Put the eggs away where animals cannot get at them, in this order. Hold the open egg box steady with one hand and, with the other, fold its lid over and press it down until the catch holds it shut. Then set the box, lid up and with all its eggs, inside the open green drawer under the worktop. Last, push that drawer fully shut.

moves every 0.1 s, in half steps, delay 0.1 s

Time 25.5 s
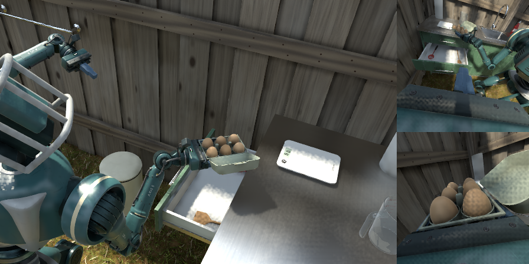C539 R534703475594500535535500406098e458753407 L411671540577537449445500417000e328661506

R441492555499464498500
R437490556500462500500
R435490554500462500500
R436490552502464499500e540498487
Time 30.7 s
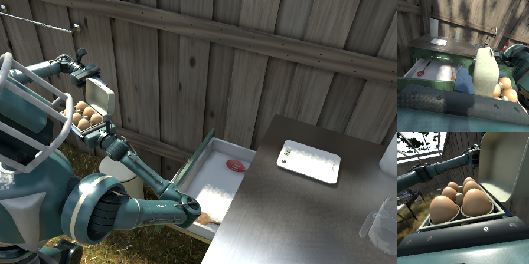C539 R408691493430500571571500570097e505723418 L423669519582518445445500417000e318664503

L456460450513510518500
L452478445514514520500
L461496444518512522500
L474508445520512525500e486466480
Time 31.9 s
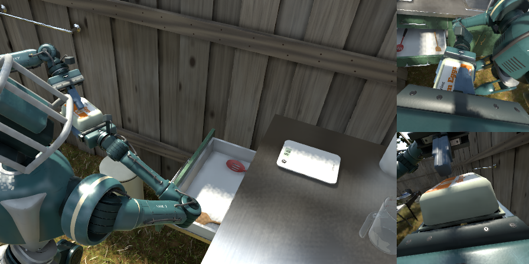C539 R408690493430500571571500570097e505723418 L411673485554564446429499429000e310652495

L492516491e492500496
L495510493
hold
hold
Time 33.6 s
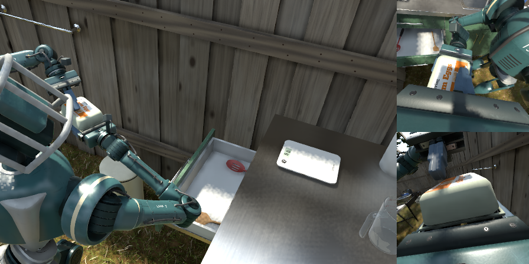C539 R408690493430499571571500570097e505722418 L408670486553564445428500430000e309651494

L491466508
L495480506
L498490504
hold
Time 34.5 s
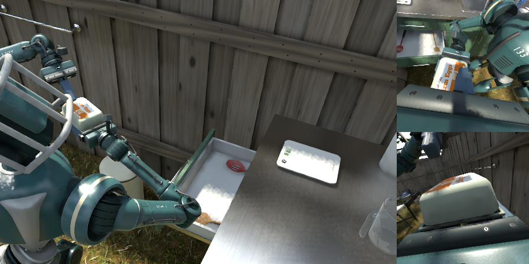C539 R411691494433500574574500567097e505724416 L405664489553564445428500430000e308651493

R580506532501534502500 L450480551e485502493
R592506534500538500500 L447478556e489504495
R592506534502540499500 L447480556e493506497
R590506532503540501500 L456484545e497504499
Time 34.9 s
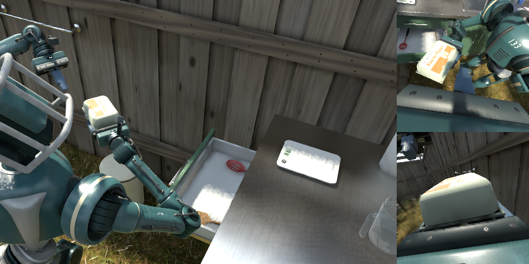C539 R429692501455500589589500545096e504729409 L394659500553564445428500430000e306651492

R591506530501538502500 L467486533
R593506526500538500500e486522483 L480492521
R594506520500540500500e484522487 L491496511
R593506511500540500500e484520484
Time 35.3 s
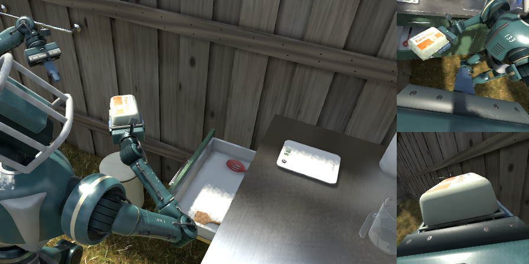C539 R449694507482500598598500518096e501734405 L388657507553564445428500430000e306652492

R594504506502538499500e486518483
R594504498502538499500 L499500498
R594506491501540502500
R595506486501540502500
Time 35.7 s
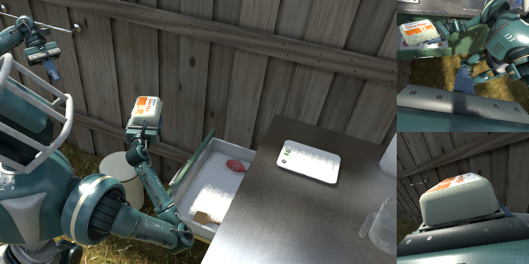C539 R470696508511500599599500489096e499738401 L387657507553564445428499430000e306652492

R595506483502538499500
R595506483502538499500e489512488
R593506480500540500500e487514495
R589504475500540500500e488510496
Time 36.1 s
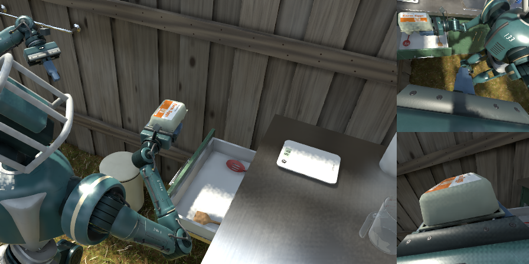C539 R491698504540500592592501460096e497740398 L387657507553564445428499430000e306652492

R585504468500538500500e491508494
R580506461500538500500
R575506458502540499500
R572506453502540499500
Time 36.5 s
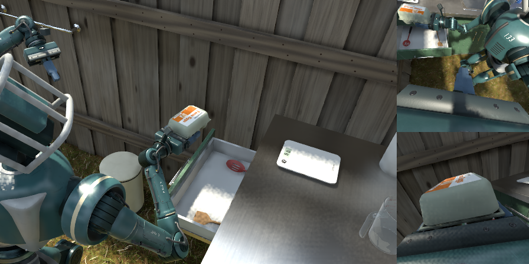C539 R509699497565501576576501435096e495742396 L387657507553564445428499430000e306652492

R570506447500538500500
R568506443500538500500
R565506443500540500500
R562506442500538500500
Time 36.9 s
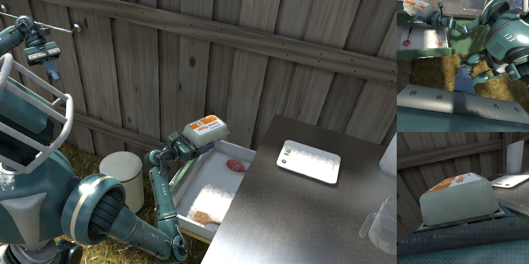C539 R525701485584501554554501416096e494743395 L387657507553564445428499430000e306652492

R558506440502538499500
R553506439502538499500
R544506438500540500500
R538506435500540500500
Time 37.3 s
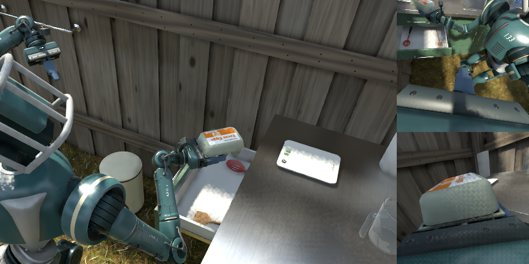C539 R537703472596501527527501404096e494743394 L387657507553564445428499430000e306652492

R534506433499538498500
R528506432499538498500
R523506431500538500500
R518506431500538500500e483510504
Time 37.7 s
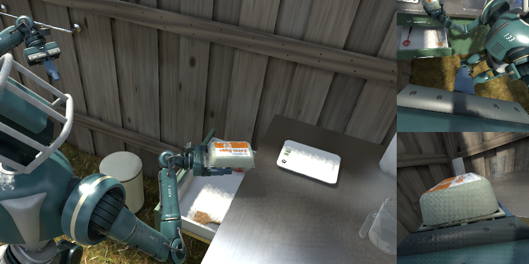C539 R544705457600500498498501400096e493743394 L387657507553564445428499430000e306652492

R517506433500538500500e466518511
R517508433500538500500e458522517
R519508433500536500500e456522518
R531510440500528500500e470516509
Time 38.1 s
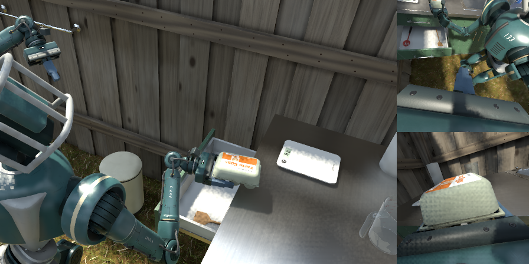C539 R548707442595501470470500405096e485748397 L387657507553564445428499430000e306652492

R545514449499520498500e494504492
R558518457
R559520466
R540522480500500500500
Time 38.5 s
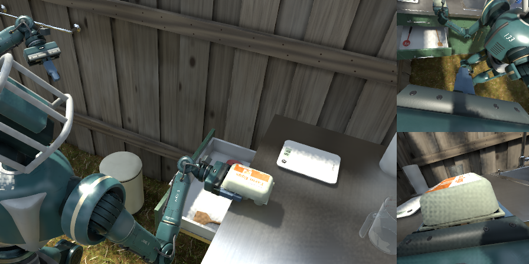C539 R559710431591501458458500409096e486748393 L387657507553564445428499430000e306652492

R517524493
R504524499
R502524499
R500516500
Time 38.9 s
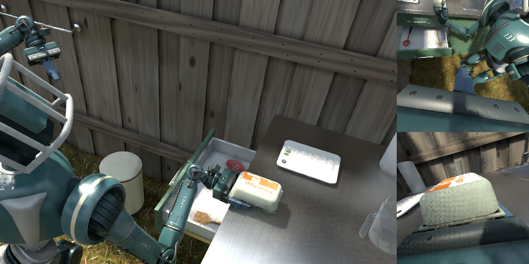C539 R563716429591501458458500409096e485749390 L387657507553564445428499430000e306652492

R501510502
hold
hold
hold
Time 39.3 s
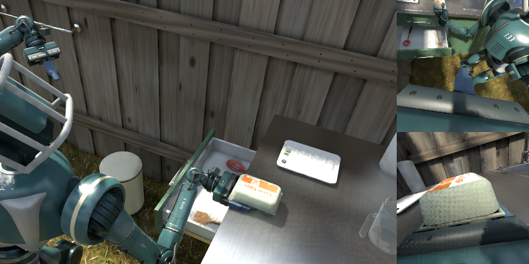C539 R563718429591500458458500409096e485749390 L387657507553564445428500430000e306652492

R500504500499500503510
hold
hold
hold
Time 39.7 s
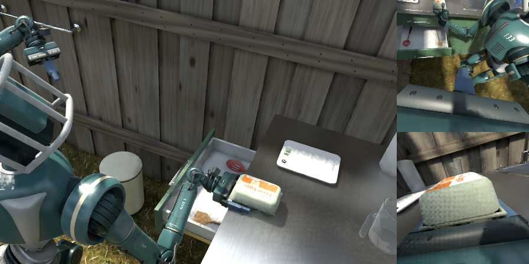C539 R563718429591500458458500409106e485749390 L387657507553564445428499430000e306652492

R491498504500500500500
R478498510
R460500520
R443500527
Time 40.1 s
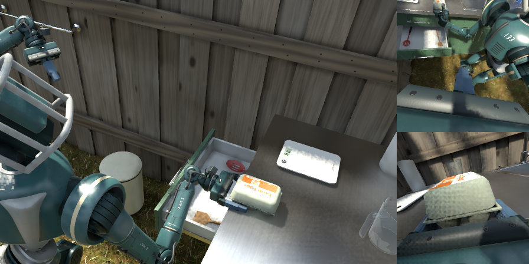C539 R558718431591500458458500409106e483750392 L387657507553564445428500430000e306652492

R434498531
R434496531501500502500
R447494525503500508504e455510541
R467490516508500519500e448506555
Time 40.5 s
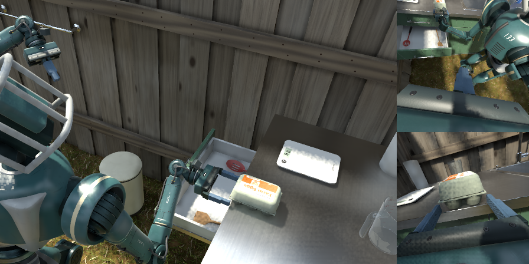C539 R545717438591503458458500409108e475752398 L387657507553564445428499430000e306652492

R484486509514500527500e461496563
R492482506515500529500e473486567
R492482503514500531500e471480571
R492482503514500531500e469474578
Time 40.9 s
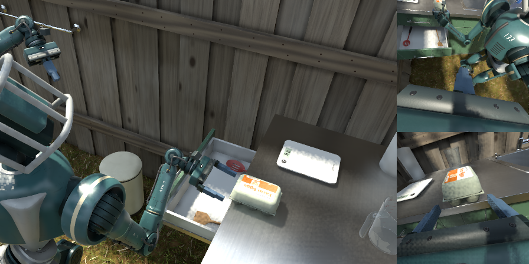C539 R542714439587527459458500409110e468749413 L387657507553564445428500430000e306652492

R492482503514500531500e471466581
R492482503514500531500e483460577
R494480502514502531500e494452572
R500478500516502530500e497444570
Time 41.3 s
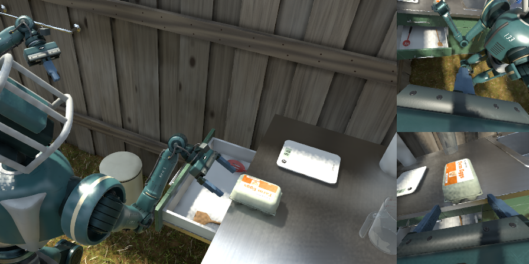C539 R540710439577551463457500410110e464741430 L387657507553564445428499430000e306652492

R506476498516500530500e507440566
R511476495514500531500e518434561
R517474493513500530500e523428557
R520474491515498529500e525420553
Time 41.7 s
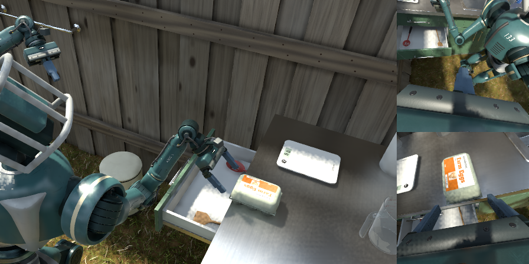C539 R543705438563572470457500410110e467726443 L387657507553564445428500430000e306652492

R524484488513498525500e522428543
R525498487508500519500e517452525
R522512490504502509500
R518518490
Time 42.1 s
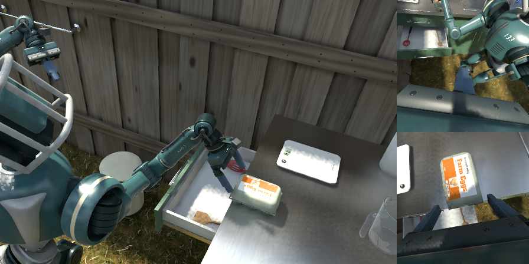C539 R548704436552582475457500410110e471715449 L387657507553564445428500430000e306652492

R513518494500500500500
R508510497
R502504499
R500502500
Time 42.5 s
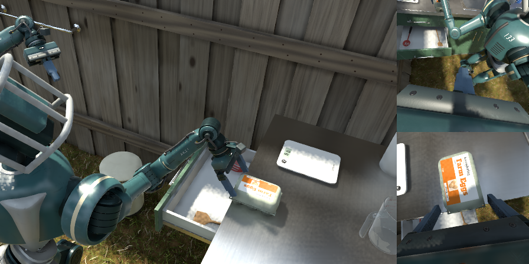C539 R550706435552582475457500410110e471717448 L387657507553564445428500430000e306652492

hold
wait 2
R503504498
R507508495
R511512495
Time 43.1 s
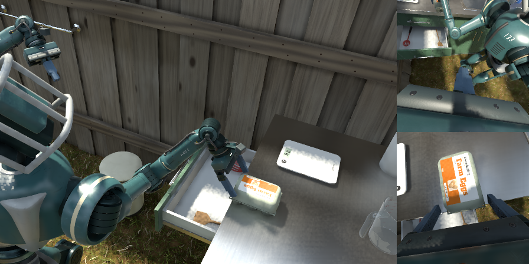C539 R550707435552582475457500410110e472717448 L387657507553564445428500430000e306652492

R513516494
R514522493
R514524493
R514524493
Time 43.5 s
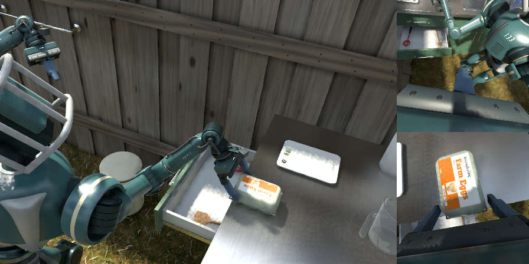C539 R553711433552582475457500410110e472719446 L387657507553564445428500430000e306652492

R515524494
R517526493
R516524491
R511518495
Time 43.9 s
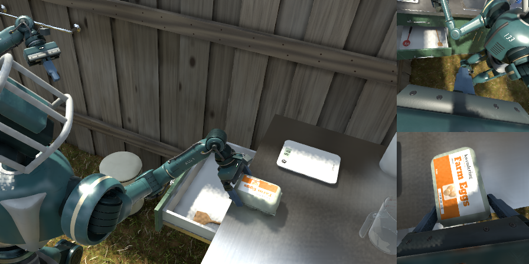C539 R556717432552582475457500410110e473722444 L387657507553564445428500430000e306652492

R506510498
hold
hold
hold
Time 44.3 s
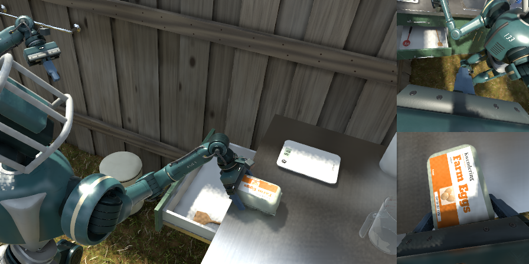C539 R558718431552582475457500410110e473723444 L387657507553564445428500430000e306652492

R500500500500500500478
hold
hold
hold
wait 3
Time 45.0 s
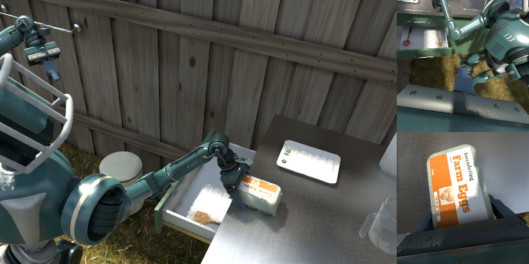C539 R558718431552582475457500410103e473723444 L387657507553564445428500430000e306652492

hold
R498496501
R496490501
R492482503
R491472504
R491470504
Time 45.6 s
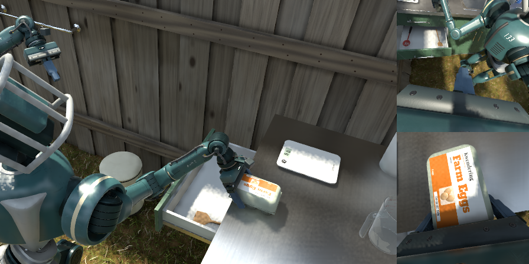C539 R556716432551582476457500410103e474721445 L387657507553564445428499430000e306652492

R492474503
R492482503
R497488502
R498494501
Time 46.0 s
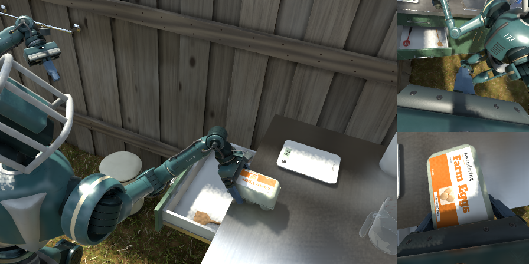C539 R555712433551582476457500410103e474719446 L387657507553564445428499430000e306652492

hold
hold
hold
R489496520499496498500
R477496540499492498500
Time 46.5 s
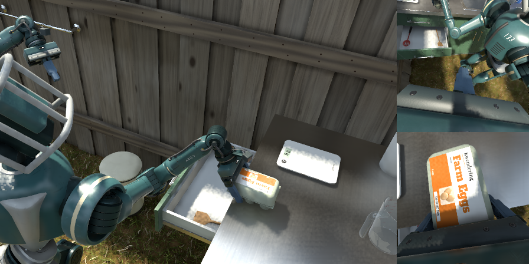C539 R555712433551582476457500410103e473719446 L387657507553564445428499430000e306652492

R462496565499490498500
R453498583500488500500
R451498590500486500500
R448496590502486499500e448488516
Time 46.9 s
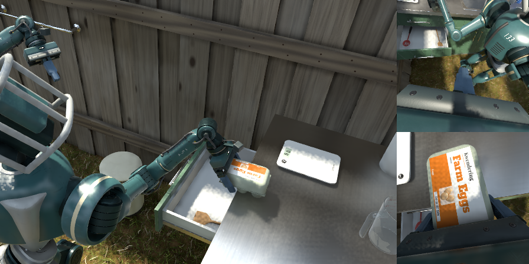C539 R546711448553582480465500406103e464718449 L387657507553564445428499430000e306652492

R448496590502486499500e451490514
R451498590499486498500e473500504
R456506584499486498500e483504500
R463518577500488500500e488508496
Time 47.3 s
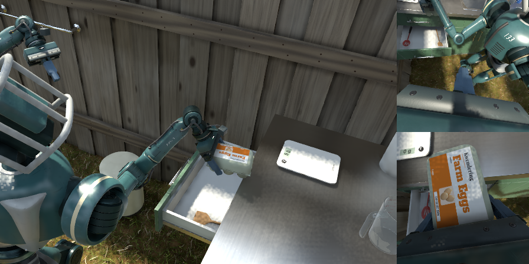C539 R535711468556582485475500403103e456718451 L387657507553564445428499430000e306652492

R474534564500490500500e496518491
R486552553500494500500e498522487
R500572542e508534477
R510584532e511538473
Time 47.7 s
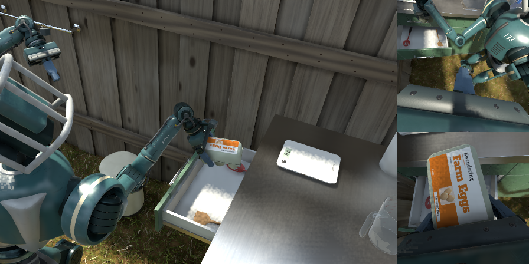C539 R530721482556582489481500402102e456723448 L387657507553564445428499430000e306652492

R514594524e503534476
R515596526e501528477
R514596527e516528474
R514594524e522526475
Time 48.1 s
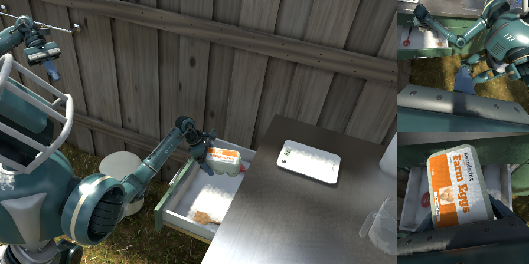C539 R533742488556582489481500402102e459729442 L387657507553564445428500430000e306652492

R515594521e515520480
R514594520e510512486
R510592515
R507592507
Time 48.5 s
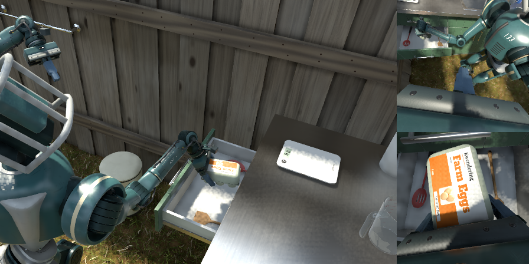C539 R536763492556582489481500402102e462732439 L387657507553564445428500430000e306652492

R504592502
R503586501
R502568499
R500550500
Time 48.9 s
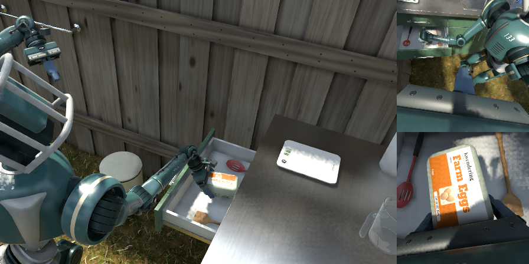C539 R536783493556582489481500402102e464734437 L387657507553564445428499430000e306652492

R500534500
R503526501499500498500
R500518500
R500508500
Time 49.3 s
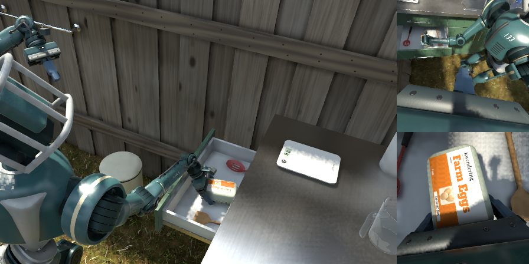C539 R537791493556582489481500402102e466734437 L387657507553564445428499430000e306652492

hold
hold
R499504498499500498510
R499502498
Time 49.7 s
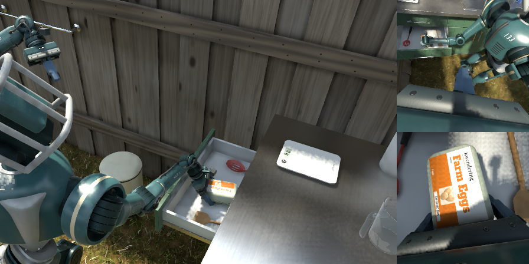C539 R537791493556582490481501402103e466734436 L387657507553564445428500430000e306652492

hold
R497496499498500501500 L500500500
R491488501
R483476504
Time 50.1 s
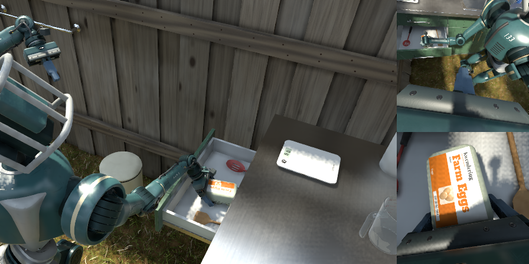C539 R536790493556582489481500402110e465734436 L387657507553564445428500430000e306652492

R476458504
R473440504
R477420502
R481408501500498500460
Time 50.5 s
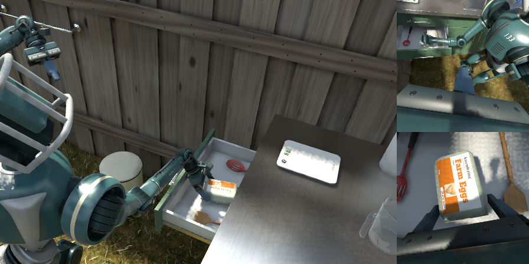C539 R531780494556582489481500402110e460735437 L387657507553564445428499430000e306652492

R475414503500494500460e489504498
R461428507501488497460e495512489
R440448512499480496460e480518482
R422464517499474496460e476524475
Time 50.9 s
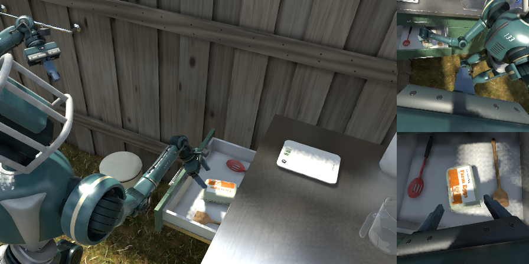C539 R524762495558581494488501401085e456737435 L387657507553564445428499430000e306652492

R410476521499470496460e472528471
R407480520499466496460e478526469
R403482521499466496460e475522471
R407486520500468493460e473518475
